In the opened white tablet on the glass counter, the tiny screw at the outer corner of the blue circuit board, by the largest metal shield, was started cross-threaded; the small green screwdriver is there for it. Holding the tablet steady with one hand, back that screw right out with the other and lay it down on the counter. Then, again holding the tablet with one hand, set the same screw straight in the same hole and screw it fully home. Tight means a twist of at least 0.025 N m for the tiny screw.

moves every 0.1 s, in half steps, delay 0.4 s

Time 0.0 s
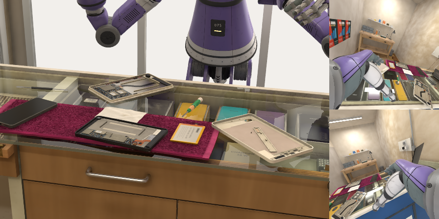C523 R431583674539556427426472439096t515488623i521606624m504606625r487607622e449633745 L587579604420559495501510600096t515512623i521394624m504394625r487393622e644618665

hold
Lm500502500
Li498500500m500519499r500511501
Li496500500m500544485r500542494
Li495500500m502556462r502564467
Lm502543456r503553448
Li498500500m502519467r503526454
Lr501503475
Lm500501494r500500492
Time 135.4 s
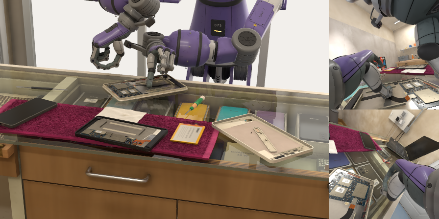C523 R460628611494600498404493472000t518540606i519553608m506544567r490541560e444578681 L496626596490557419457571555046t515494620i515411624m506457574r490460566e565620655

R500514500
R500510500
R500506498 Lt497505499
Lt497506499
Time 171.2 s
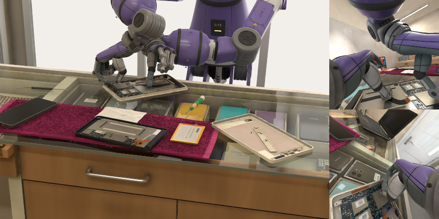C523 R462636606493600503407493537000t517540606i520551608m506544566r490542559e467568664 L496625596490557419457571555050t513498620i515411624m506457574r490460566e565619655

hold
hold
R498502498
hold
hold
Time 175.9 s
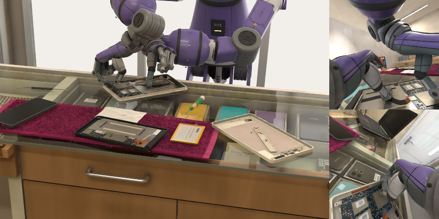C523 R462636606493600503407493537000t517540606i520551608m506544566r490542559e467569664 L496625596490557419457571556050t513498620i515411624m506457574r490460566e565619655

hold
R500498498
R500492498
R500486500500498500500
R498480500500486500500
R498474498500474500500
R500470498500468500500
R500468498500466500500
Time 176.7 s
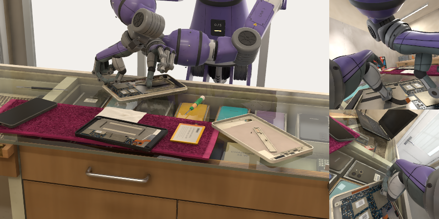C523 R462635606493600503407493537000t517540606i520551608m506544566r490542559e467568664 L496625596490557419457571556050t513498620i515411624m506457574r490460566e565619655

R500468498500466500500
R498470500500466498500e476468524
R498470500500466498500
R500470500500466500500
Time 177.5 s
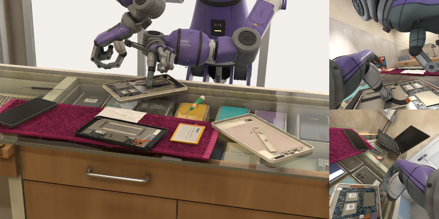C523 R461623606494600500400494497000t517540606i520551608m506544566r490542559e458558672 L496625596490557419457571556050t513498620i515411624m506457574r490460566e565619655

R498482498500480500500
R500494498
hold
hold
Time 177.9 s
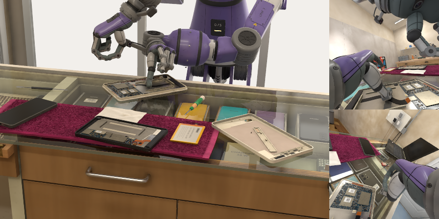C523 R462617605493600498404493473000t517540606i520551608m506544566r490542559e452554678 L496625596490557419457571556050t513498620i515411624m506457574r490460566e565619655

hold
R500522500
R500542500e500514494
R498554500e500516494
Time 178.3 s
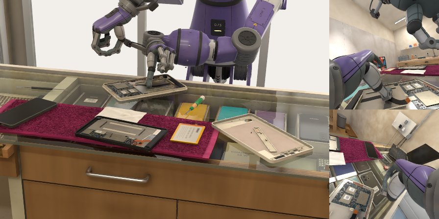C523 R461614605494600497407493465000t517540606i520551608m506544566r490542559e451553680 L496625596490557419457571556050t513498620i515411624m506457574r490460566e565619655

R498554498
R500552500
R500548500
R500532500
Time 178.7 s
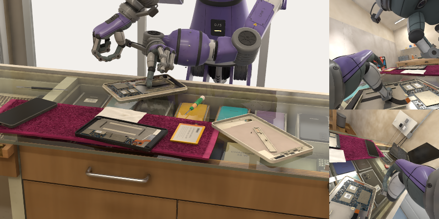C523 R461620605494600497407493465000t517540606i520551608m506544566r490542559e451555679 L496625596490557419457571556050t513498620i515411624m506457574r490460566e565619655

hold
hold
hold
hold
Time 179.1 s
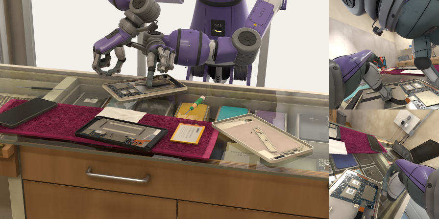C523 R461630605494600498407493465000t517540606i520551608m506544566r490542559e451559677 L496625596490557419457571556050t513498620i515411624m506457574r490460566e565619655

R500510500
R500518502
R500520502
R498516500
R498512500
hold
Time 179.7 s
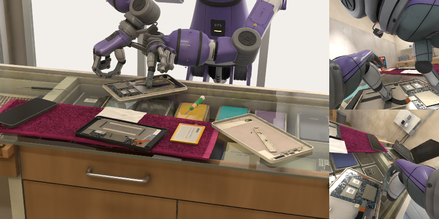C523 R461631605494600497407493465000t517540606i520551608m506544566r490542559e451560677 L496625596490557419457571556050t513498620i515411624m506457574r490460566e565619655

hold
R500502498
hold
hold
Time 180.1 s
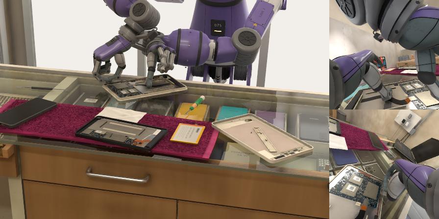C523 R461634606494600497407493465000t517540606i520551608m506544566r490542559e451562676 L496625596490557419457571556050t513498620i515411624m506457574r490460566e565619655

R500500500
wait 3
R500502498
R500504498
hold
R500504500
hold
hold
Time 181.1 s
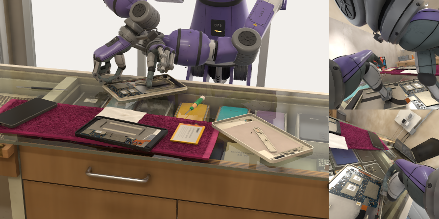C523 R461635606494600497407493465000t517540606i520551608m506544566r490542559e451562676 L496625596490557419457571556050t513498620i515411624m506457574r490460566e565619655

hold
hold
hold
hold
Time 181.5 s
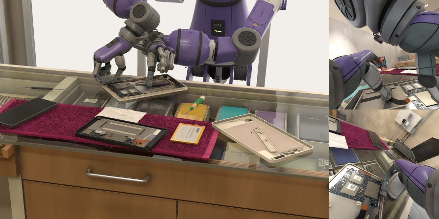C523 R461635606494600497407493465000t517540606i520552608m506544566r490542559e451563676 L496625596490557419457571556050t513498620i515411624m506457574r490460566e565619655

hold
hold
R502502500
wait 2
R500500498
R500498498
hold
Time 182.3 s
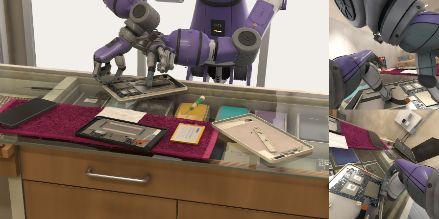C523 R462635606494600497407493465000t517540606i520552608m506544566r490542559e451563676 L496625596490557419457571556050t513498620i515411624m506457574r490460566e565619655

hold
R500500498
hold
hold
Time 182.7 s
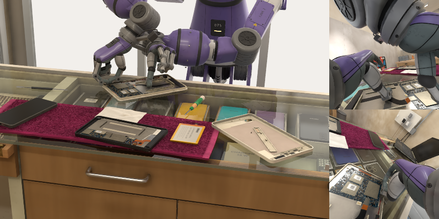C523 R462635606494600497407493465000t517540606i520552608m506544566r490542559e451563676 L496625596490557419457571556050t513498620i515411624m506457574r490460566e565619655

R500502500
R500504500
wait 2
Ri500497499
hold
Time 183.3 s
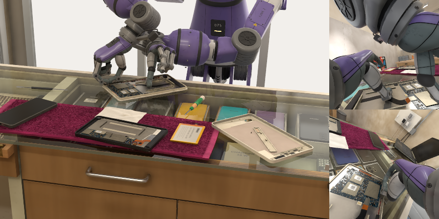C523 R462635605494600497407493465000t517540606i520552608m506544566r490542559e451563676 L496625596490557419457571556050t513498620i515411624m506457574r490460566e565619655

hold
hold
hold
hold
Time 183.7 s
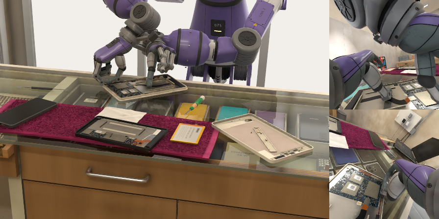C523 R462636605494600497407493465000t517540606i520551608m506544566r490542559e451563676 L496625596490557419457571556050t512498620i515411624m506457574r490460566e565619655

hold
hold
R498502500
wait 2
R500500500
hold
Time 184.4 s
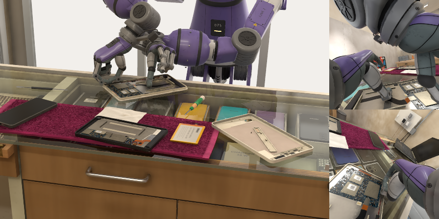C523 R462635605494600497407493465000t517540606i519551608m506544566r490542559e451563676 L496625596490557419457571556050t512498620i515411624m506457574r490460566e565619655

hold
Rm500501501
Rt501502499m500500501
Ri500498499m500500502r500499501
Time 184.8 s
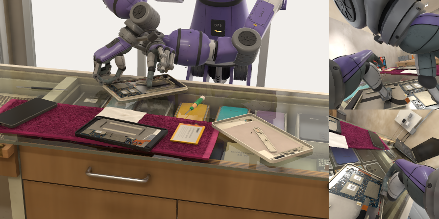C523 R462636606494600497407493465000t517540606i519551607m506544566r490542559e451563676 L496625596490557419457571556050t512498620i515411624m506457574r490460566e565619655

Rt501501499
Rt501499500i500501500m500500502r500499503
Rt500496500i499506500m500499503r500499504
Rt501493500i499510500m500498504r500499505
Rm500499504r500499504
Rt500492502i499508502
Rt500493501i499504501m500501502r500500501
Rt500493501i499503501
Ri500501500m500501501
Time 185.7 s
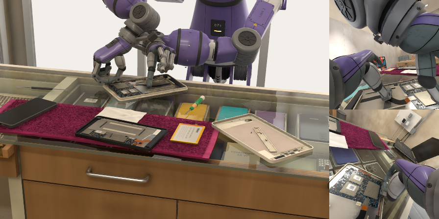C523 R461636606494600497407493465000t517539605i519554606m506543570r490540564e451563676 L496625596490557419457571556050t512498620i515411624m506457574r490460566e565619655

Ri500499500m500501501
Rt501495501
hold
hold
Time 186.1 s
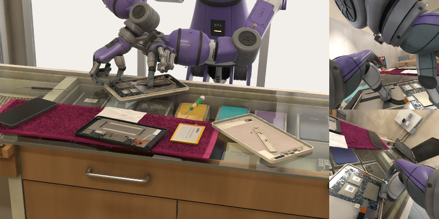C523 R461636606494600497407493465004t517534606i518562608m507543573r490540566e451563676 L496625596490558419457571556049t510498619i515411624m506457574r490460566e565619655

Lt500511499
R504498498
Rt502497501
R504494498 Lt501511499
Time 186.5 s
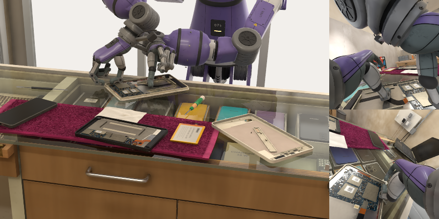C523 R461636606494600498407493465006t517532606i518562608m507543574r490540566e450563676 L496625596490558419457571556049t509498619i515411624m506457574r490460566e565619655

R504490498
R504488498t502497500 Lt502511499
R504482498e502482504
R504476498t501499498 Lt502508499
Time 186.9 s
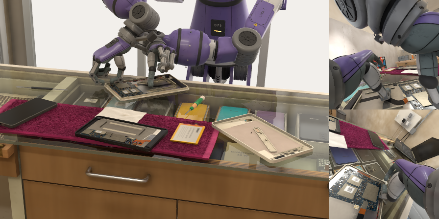C523 R461636606494600498407493465006t517532606i518562608m507544574r490540566e450563676 L496625596490558419457571556049t509498620i515411624m506457574r490460566e565619655

R502476498t500501499
R498486498t499503500 Lt500507499
R498492498 Lt500508499
Lt499511499
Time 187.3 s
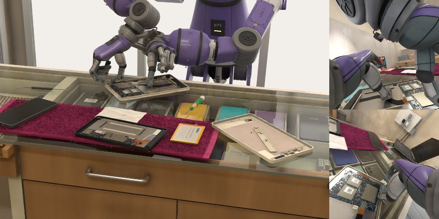C523 R462633606494600497407493465008t519530606i518562608m507544574r490540566e451562676 L496625596490558419457571556050t512499620i515411624m506457574r490460566e565619655

Lt498509499
Lt498511499
Lt498508498
Lt498510498
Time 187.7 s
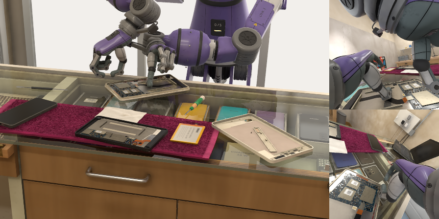C523 R462630606494600497407493465005t518532606i518562608m507544574r490540566e451559677 L496625596490558419457571556049t512497620i515411624m506457574r490460566e565619655

Lt498508498
hold
R500500500t500496500i500503500 Lt498509499
R506496502500498500500t499491501i499509500 Lt497508499
R514492504500496500500t498486502i498514500
R518490506500496500500t497484505i497517504
R520492508500496500500t498487505i498513505
R520492508500494500500t498492504
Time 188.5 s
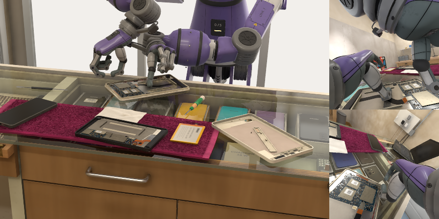C523 R462630606494600497407493465008t518531606i518563608m507544574r490540566e451559677 L496625596490558419457571556049t512498619i515411624m506457574r490460566e565619655

R520492508502494500500 Lt497509499
R518490506502496500500 Lt497511499
R520490506500496500500 Lt497507499
R520490506500496500500t501500500 Lt497508499
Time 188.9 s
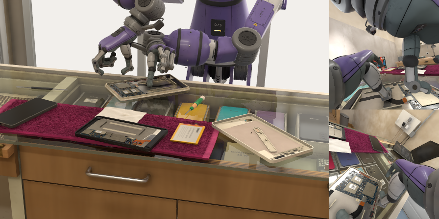C523 R466628607493600497408493462034t515514611i515581612m507544574r490540566e451558677 L496625596490558419457571556049t512498619i515411624m506457574r490460566e565619655

R518492506500496498500
R512496504
R502498500500498500500 Lt497511498
Lt497508499
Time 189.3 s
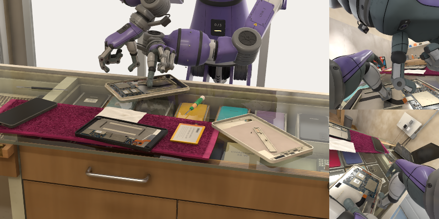C523 R470626609493600497409493458037t514512612i515582613m507544574r490540566e451557678 L496625596490558419457571556049t512498620i515411624m506457574r490460566e565619655

Lt497511498
R500502500 Lt497507499
hold
Lt497508499
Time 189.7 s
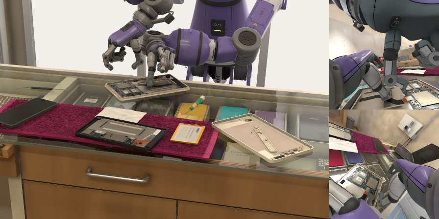C523 R472625610494600497410493457037t515512612i515582613m507544574r490540566e451556678 L496625596490558419457571556049t512498620i515411624m506457574r490460566e565619655

hold
Lt497511498
Lt497508499
Lt497511498
Lt497507499
hold
Rt515507503i500507502m499500505r500500501 Lt497508499
Rt541526500i502528503m498510532r500499515
Rt553548488i504549492m497553551r497525547 Lt497511499
Rt542564471i510550484m498598530r493576548 Lt497508499
Rt509567462i508530485m500599496r493598520 Lt497511498
Rt490549469i508513490m501562476r495583485 Lt497508498
Rm501513491r499532485 Lt497511498
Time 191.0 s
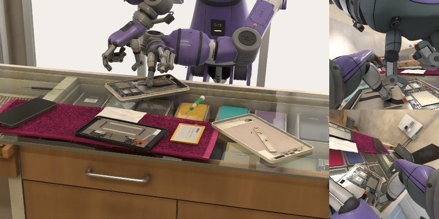C523 R472625610494600497410493457035t531518616i515591616m506543583r490539569e451556678 L496625596490558419457571556049t512498620i515411624m506457574r490460566e565619655

Rt491506498i499492508m500493506r500508494 Lt497507499
Rt494487510i491462525m499453521r501481512
Rt487471515i491429528m500412500r504431512
Rt475459509i494422516m502410468r507405479 Lt496511499
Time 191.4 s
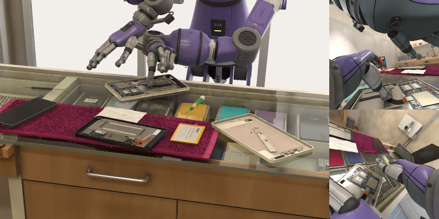C523 R472625610494600497410493457036t569593579i524640601m504648608r483631609e451556678 L496625596490558419457571556049t512498620i515411624m506457574r490460566e565619655

Rt467456496i499441502m503441453r506424454
Rt475469495r504467452 Lt497508499
Rt487485494r501495476
Rt493495497m500499494r500500492 Lt497508498
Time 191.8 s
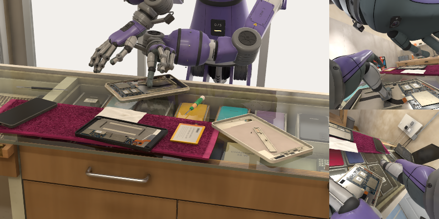C523 R472625610494600497410493457000t555589585i518607623m503602626r484616617e451556678 L496625596490558419457571556049t512497620i515411624m506457574r490460566e565619655

R498502498i500498499m500500495r500500497
R494504496504500494500t498498499 Lt497511498
R488506494506500486500t499499499
R482506492510500478500t499500499 Lt496507499
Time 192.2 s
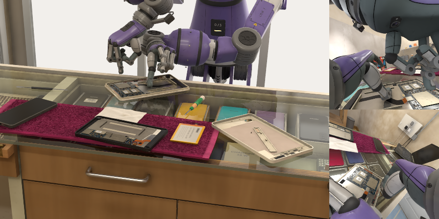C523 R472625610494600497410493457000t524546583i517550625m506543579r490540569e451556678 L496625596490558419457571556049t512498620i515411624m506457574r490460566e565619655

R480510492514500474500i500502501 Lt497507499
R478510490514500472500i500502501e486512510
R478512490514500470500e488512508
R476512488514500470500 Lt497509498
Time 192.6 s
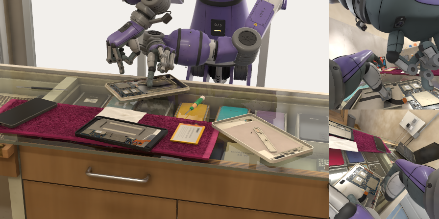C523 R471625609498600499410498457000t522544581i517546624m506543574r490540566e450557679 L496625596490557419457571556049t512498620i515411624m506457574r490460566e565619655

R478512490512500472500 Lt496508499
R480512492512500476500 Lt497509499
R486506494508500482500
R492506496504500490500 Lt497508499
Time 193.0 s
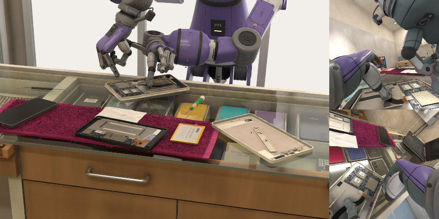C523 R468627608519598509412521458000t521544580i518548624m506543574r490540566e447560681 L496625596490558419457571556049t512497620i515411624m506457574r490460566e565619655

Lt497511498
Lt497508499
Lt497511498
hold
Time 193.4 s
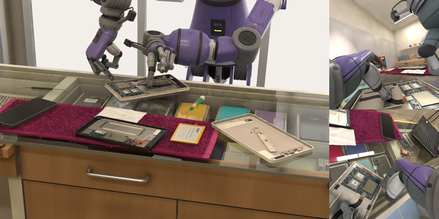C523 R464629607535592517417539460000t521544580i518548625m506543574r490540566e446564681 L496625596490558419457571556049t512498620i515411624m506457574r490460566e565619655

Lt497507498
hold
Lt497507499
hold
R500506500 Lt497510499
R500510502 Lt496511499
R500512502 Lt497511499
R500508500 Lt498507499
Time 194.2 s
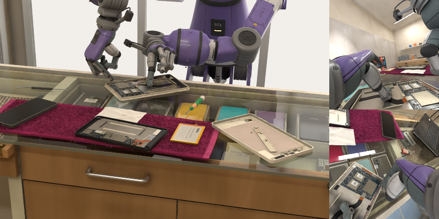C523 R464629607537592517418540460000t521544580i518548625m506543574r490540566e446564681 L496625596490558419457571556049t512497619i515411624m506457574r490460566e565619655

L500510498t498507499
R500502498 Lt498508498
hold
Lt497508499
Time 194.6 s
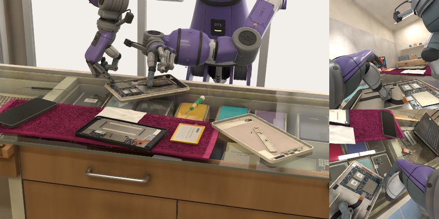C523 R464631607537592517418540460000t521544580i518548625m506543574r490540566e445565681 L496625596490557419457571556049t512498620i515411624m506457574r490460566e565619655

hold
Lt497510499
Lt496511499
Lt497508499
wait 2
R500502500 Lt497510498
R502502500 Lt497508498
R504502500 Lt497511498
R504500502 Lt497507499
R504500502 Lt497509499
R502500502 Lt497510499
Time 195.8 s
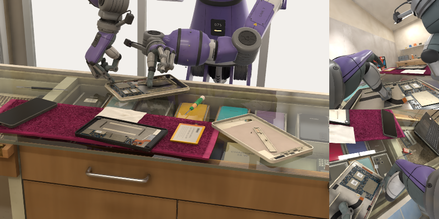C523 R464631607537592517418540460000t521544580i518548625m506543574r490540566e446565681 L496625596490558419457571556049t512498620i515411624m506457574r490460566e565619655

R502502500 Lt497508499
Lt497509499
Lt497510499
Lt497507499
